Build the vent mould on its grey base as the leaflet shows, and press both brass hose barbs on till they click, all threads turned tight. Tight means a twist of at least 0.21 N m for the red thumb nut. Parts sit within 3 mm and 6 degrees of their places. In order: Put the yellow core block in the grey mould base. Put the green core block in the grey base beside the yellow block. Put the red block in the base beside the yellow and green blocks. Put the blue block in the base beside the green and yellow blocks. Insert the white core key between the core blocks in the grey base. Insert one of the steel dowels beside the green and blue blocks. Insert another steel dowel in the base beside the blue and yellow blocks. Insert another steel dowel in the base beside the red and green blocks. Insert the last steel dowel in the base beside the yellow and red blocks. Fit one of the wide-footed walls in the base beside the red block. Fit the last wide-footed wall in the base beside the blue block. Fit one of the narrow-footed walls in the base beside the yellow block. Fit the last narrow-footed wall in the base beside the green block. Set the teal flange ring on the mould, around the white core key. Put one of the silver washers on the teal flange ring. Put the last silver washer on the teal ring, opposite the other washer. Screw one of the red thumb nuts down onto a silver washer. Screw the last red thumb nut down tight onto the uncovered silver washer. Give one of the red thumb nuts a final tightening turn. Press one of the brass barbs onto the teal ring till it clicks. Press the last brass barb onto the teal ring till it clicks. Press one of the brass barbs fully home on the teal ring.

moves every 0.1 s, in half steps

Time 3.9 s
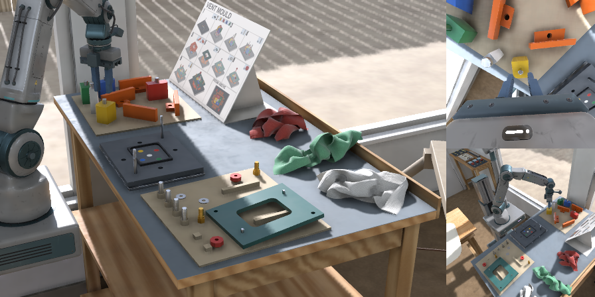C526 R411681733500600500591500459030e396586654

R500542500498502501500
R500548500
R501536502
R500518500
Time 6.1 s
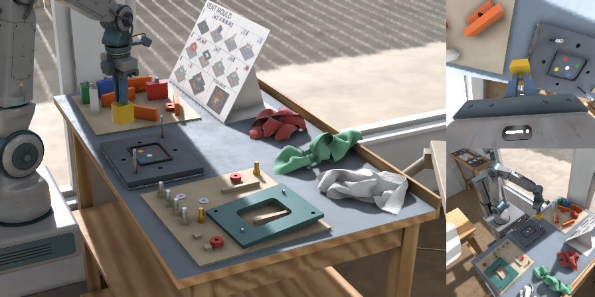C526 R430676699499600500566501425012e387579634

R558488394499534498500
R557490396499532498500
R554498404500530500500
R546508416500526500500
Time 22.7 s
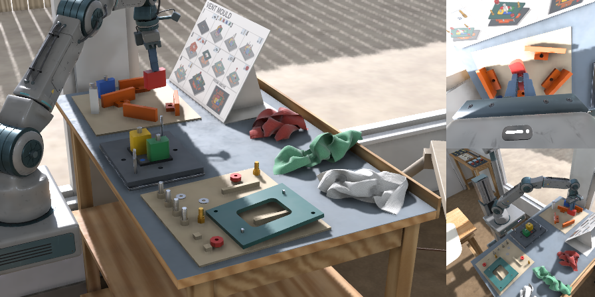C526 R446677769510599503529500404012e409612687

R510480399500458500500
R510482399498458501500
R509482402498460501500
R509482402498460501500
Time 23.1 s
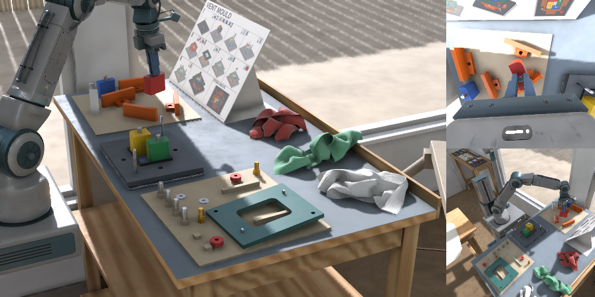C526 R448673749509599506555500417012e409597668

R509484402500458500500
R510484399500458500500
R508482400498458501500
R511482401498458501500
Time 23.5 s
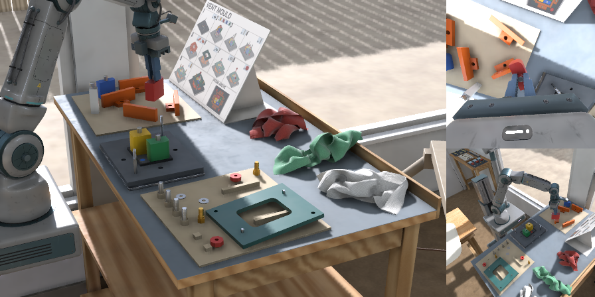C526 R449670729506599508577500436012e405588652

R509482402498458501500
R511484401500458500500
R508484400500458500500
R511484401500458500500
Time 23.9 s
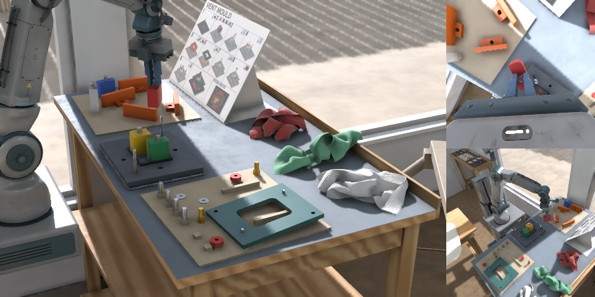C526 R451667709504599510592500461012e398582638

R509482402498458501500
R511482401497458499500
R508482400499458498500
R509486402500458500500
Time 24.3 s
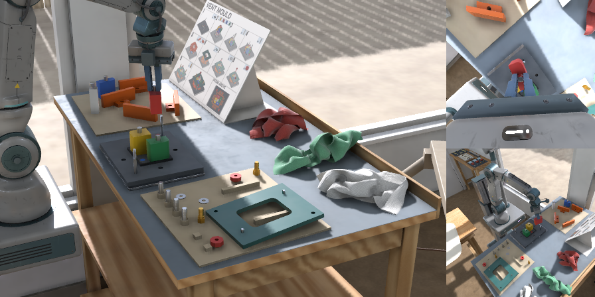C526 R453663690502599511599500489012e389579629

R508498409498460501500
R508512424498464501500
R505526452500474500500
R503530477500484500500
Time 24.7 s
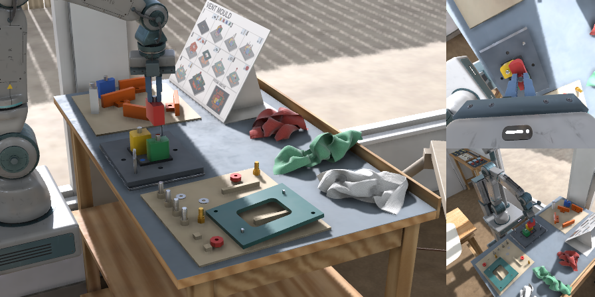C526 R454666676499599511599500510012e385578626

R500522496
R499508498
hold
hold
hold
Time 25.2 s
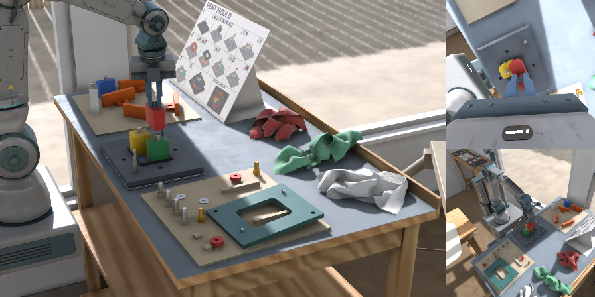C526 R454669676499599510599500512012e385578626

R500520500
R502544499
R501570497
R499578494
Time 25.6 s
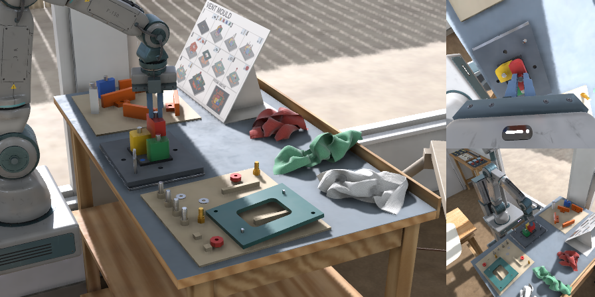C526 R454678676499599510599500512012e389579627

R496564495
R498538496
R500516500
R501508502
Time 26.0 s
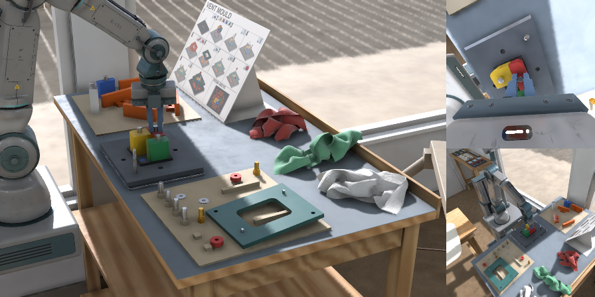C526 R454686675499599510599500512012e393579629

hold
hold
R501500502
hold
hold
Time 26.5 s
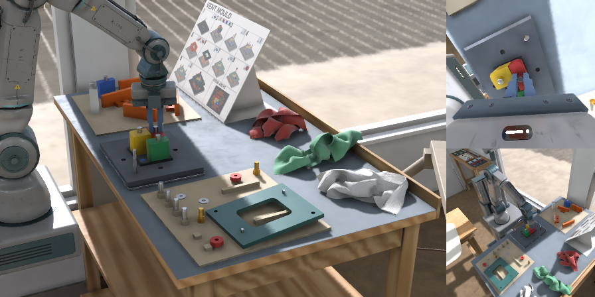C526 R454686676499599510599500512012e393580629

R500500500499500498510
R500500500499500498508
hold
hold
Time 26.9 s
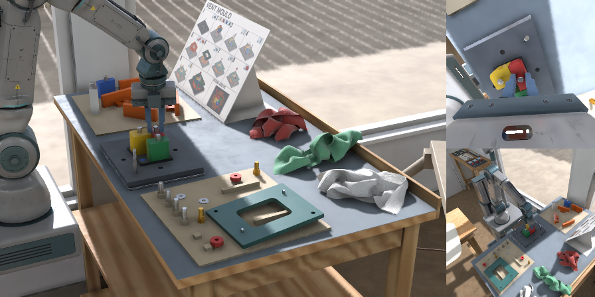C526 R454686676499600510599500512020e393580629

R499488498
R501466497
R493448510
R481444537
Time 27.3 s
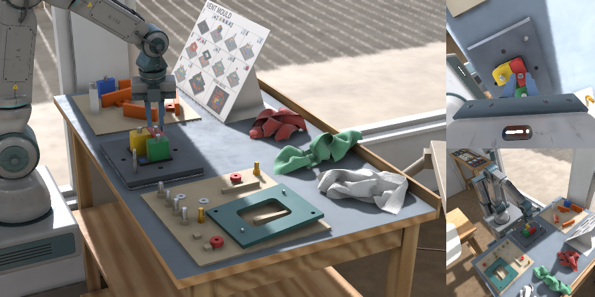C526 R454681676499600510599499512020e390579628

R468456567498500501510
R460476588
R455494601498500501500
R452502604497500499500
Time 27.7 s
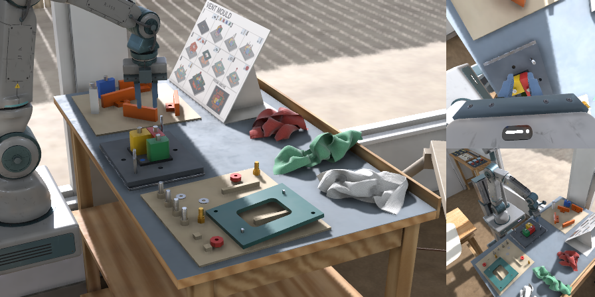C526 R447675692499600509599500512030e390579630

R453502606497500499500
R452500604498500501500
R452500604498500501500
R452500604
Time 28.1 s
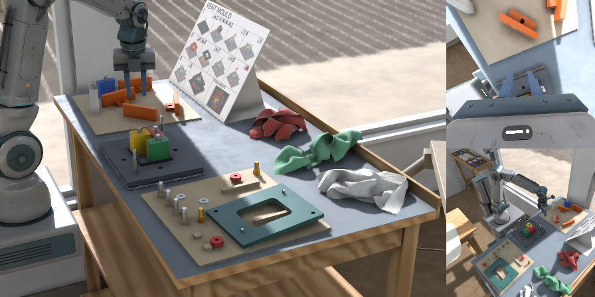C526 R437675713499600506599500512030e396582639

R452500604498500501500
R454500603498500501500
R454500603
R452500604497500499500
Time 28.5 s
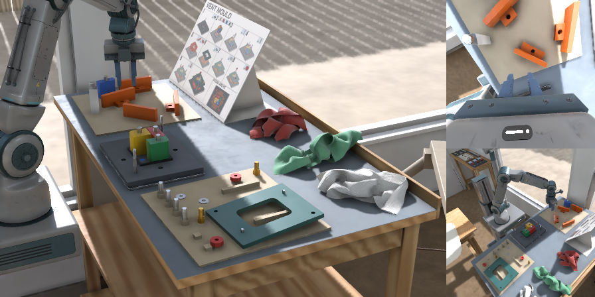C526 R428675733499600505599500512030e402587652

R452500604
R452500604
R454500603498500501500
R454500603
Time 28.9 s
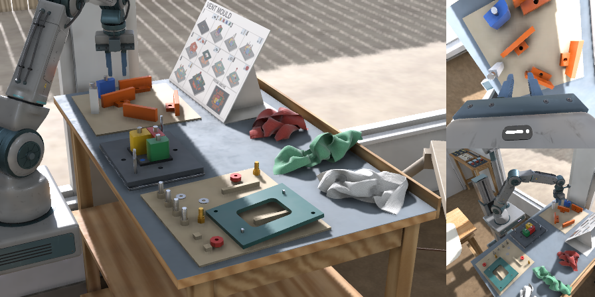C526 R418675754499600503599501511030e405595668

R453502606497500499500
R452500604
R453504597
R460514588500498500500
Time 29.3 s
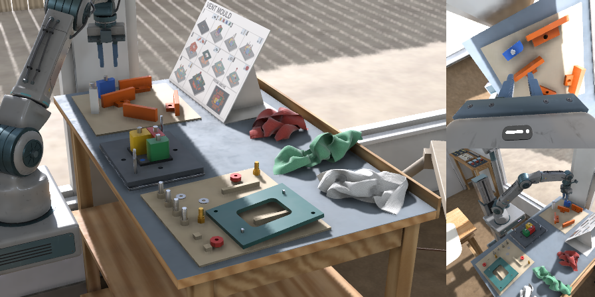C526 R409675775499600501599500511030e402609687

R472524565498500501500
R484532538
R495528513
hold
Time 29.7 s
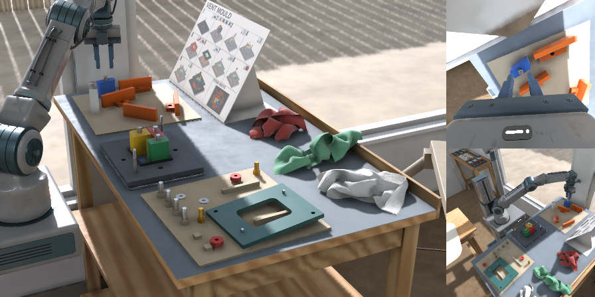C526 R405681784499600500599501511030e399619696

hold
hold
hold
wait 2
R500522500
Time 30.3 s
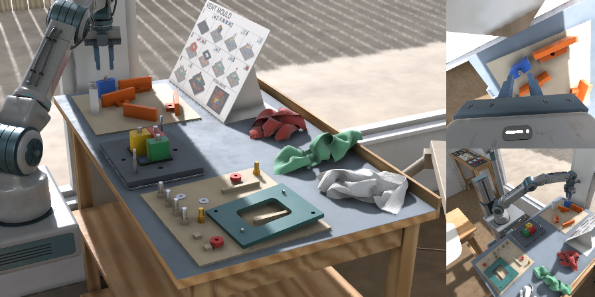C526 R405681784499600500599501511030e400619696

R500542500
R500550500
R500536500
R499518498
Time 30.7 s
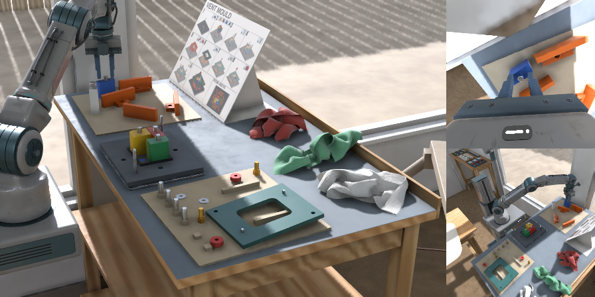C526 R405689784499600500599501511030e400620697

hold
R500500500500498500500
R500500500500498500470
R500500500
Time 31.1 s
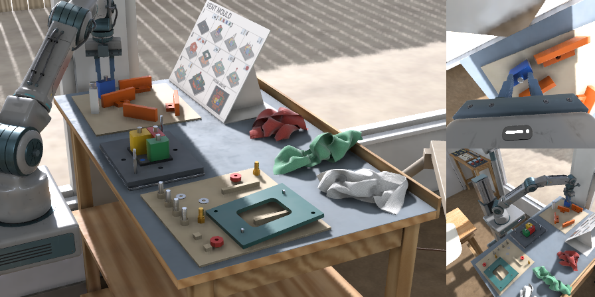C526 R405690784499600500599501512024e401620697

hold
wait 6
R501498497
hold
hold
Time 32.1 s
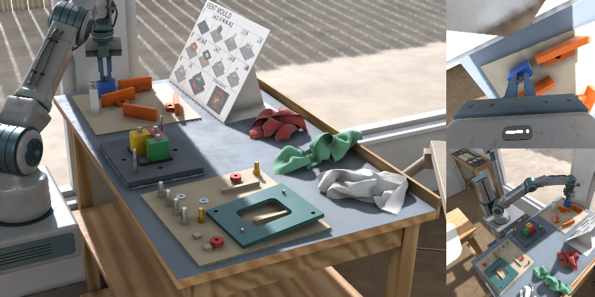C526 R405690784499600500599501512012e401620696

R500498500
hold
R500486500500504500500
R499464498500508500500
R505438487500516500500
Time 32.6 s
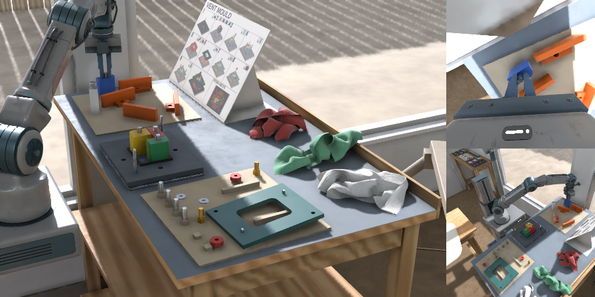C526 R405686784499600500600501509012e400620696

R513420466500526500500
R523426438500536500500
R529448413500542500500
R535470397500542500500
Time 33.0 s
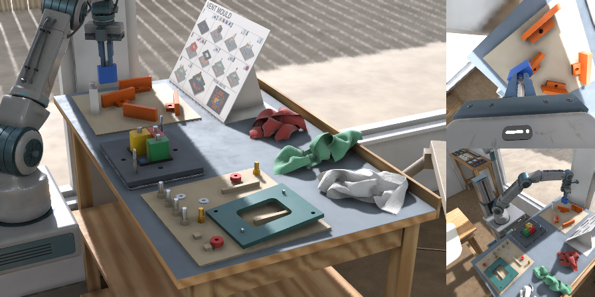C526 R409673771499600500599501484012e400607685

R538482389500542500500
R538484387500542500500
R538486389498542501500
R537486392498540501500
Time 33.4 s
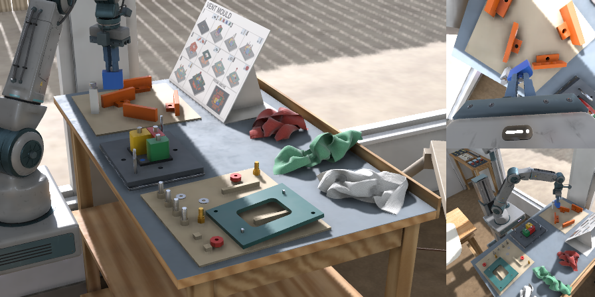C526 R417670749499600501590501456012e399592666

R537488392498540501500
R537486390500542500500
R537486390500542500500
R537486390498542501500
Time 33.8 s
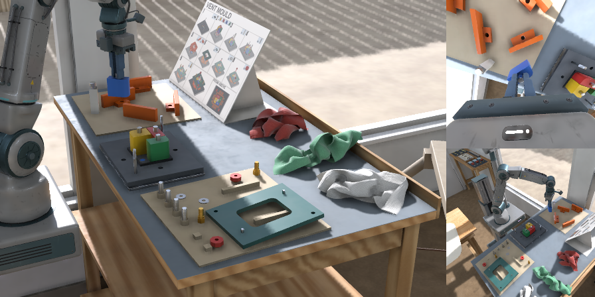C526 R424668727499600501574501433012e394584649

R537486390498540501500
R537486390498540501500
R538486389500542500500
R537486392500542500500
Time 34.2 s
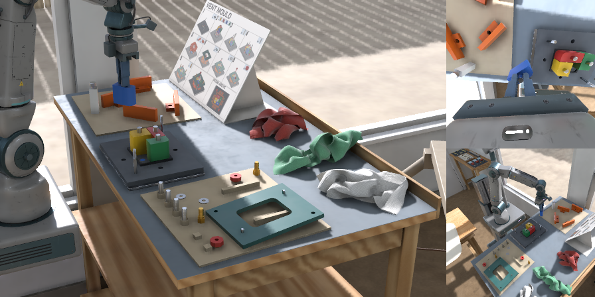C526 R431666705499600501551501414012e387579635

R537486390500542500500
R537486390498542501500
R538486389498540501500
R537488392498540501500
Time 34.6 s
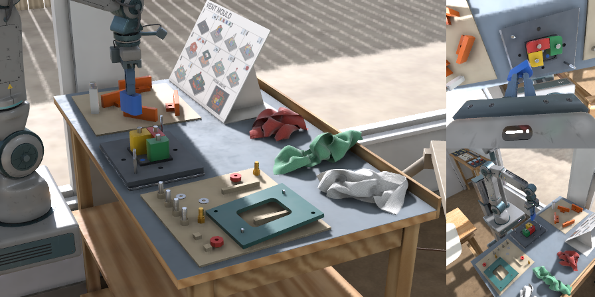C526 R439663683499600501525501403012e380578624

R537488392498542501500
R534496398497540499500
R532512409499536498500
R523528433500530500500
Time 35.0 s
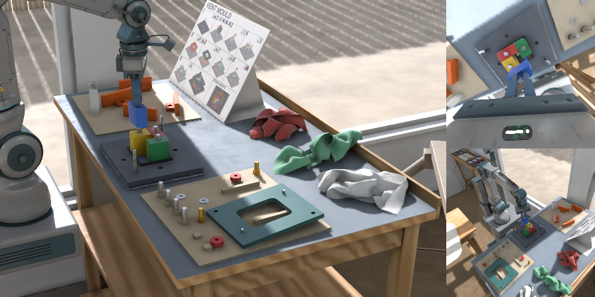C526 R445664663500600501499501400012e374578618

R512536464500520500500
R505532487498510501500
hold
hold
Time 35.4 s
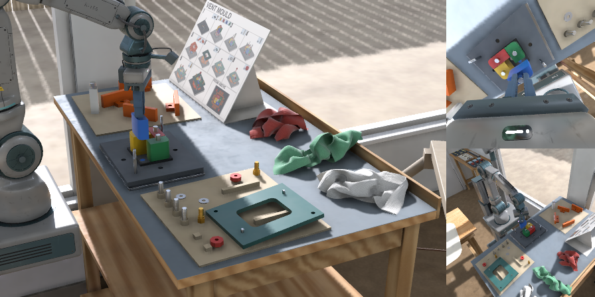C526 R446669660499600500492500400012e376578619

hold
hold
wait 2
R500520500501500497500
R500542500
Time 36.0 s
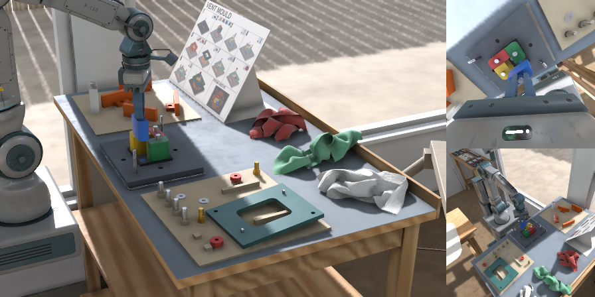C526 R446671660500600501492501400012e376578619

R502568504
R503578507
R502564505
R501538502
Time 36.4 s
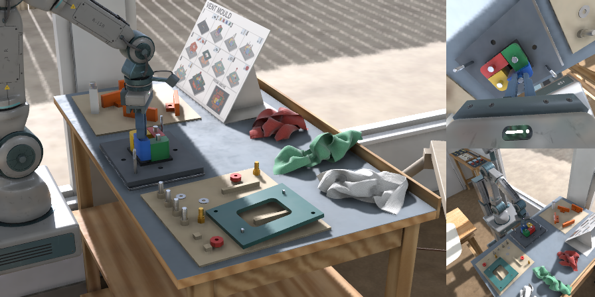C526 R447684661500600500492500400012e382578623

R499516498
R498508496
R498504496
hold
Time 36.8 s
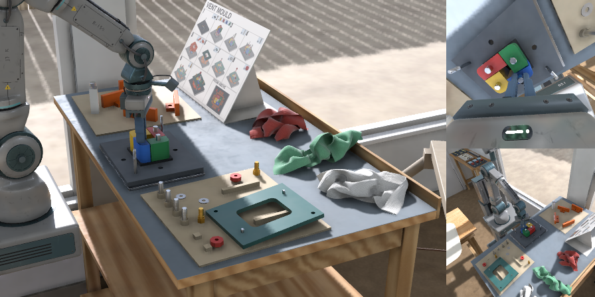C526 R446686661500600501492501400012e383578624

hold
hold
R500500500499500498510
R500500500499500498508
hold
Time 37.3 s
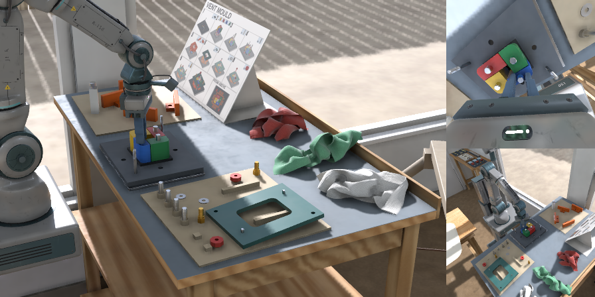C526 R446686661501600500492500400020e383578624

hold
R500486500
R500464500
R491446515500498500500
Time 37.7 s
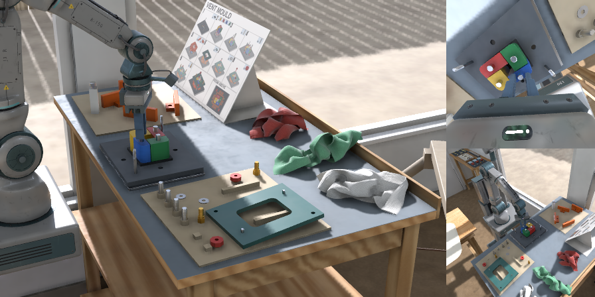C526 R446682661501600500492500400020e381578623

R480438539501496502500
R465448570501494502518
R455468590500494500500
R448486600500494500500
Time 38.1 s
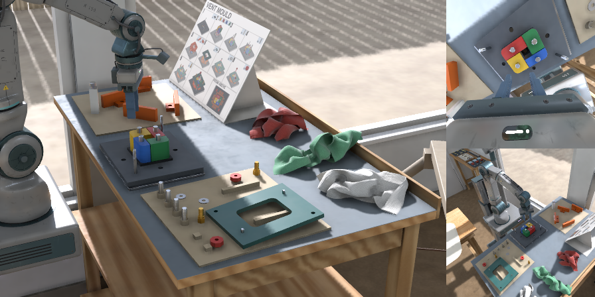C526 R439673675501600500496500400038e378578622

R447492602
R448492604501496502500
R446492605501494502500
R446492605501494502500
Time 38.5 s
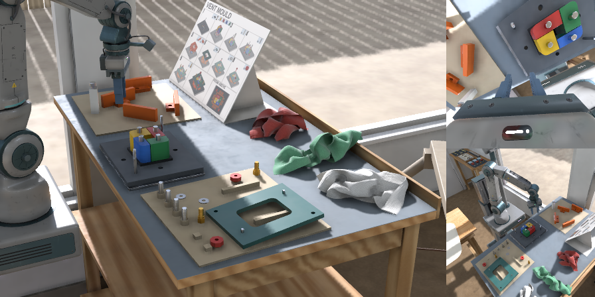C526 R428672696500600500499500400038e382578628

R446492605500494500500
R448492604500494500500
R448492604500494500500
R447492602501494502500
